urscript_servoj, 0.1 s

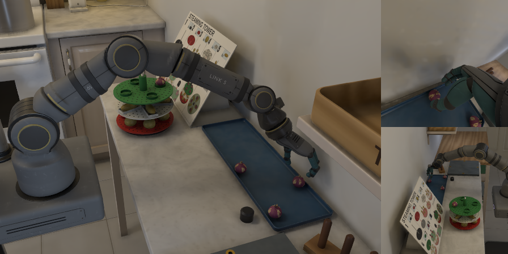R joints 1 50 -21 68 -7 30 60, 662 -179 66, 21 13 -97, 51 -86 0, 48, tips 13 9 105, 18 69 105, 4 69 106. Torso joints 524. Base. Camera 144 -779 639, 29 80 -53, 94 -34 1
servoj([0.0186, 0.8749, -0.3585, 1.1861, -0.1283, 0.5168, 1.0479])
rq_move(105)
set_thumb([0.013, 0.009, 0.105])
set_index([0.018, 0.069, 0.105])
set_middle([0.004, 0.069, 0.106])
set_torso([0.524])
set_base([0.000, 0.000, 0.0000])

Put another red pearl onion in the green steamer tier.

servoj([0.0383, 0.9189, -0.3534, 1.1552, -0.1199, 0.4951, 1.0507])
rq_move(104)
set_index([0.018, 0.070, 0.105])
set_middle([0.004, 0.068, 0.106])
set_base([0.000, 0.000, -0.0005])
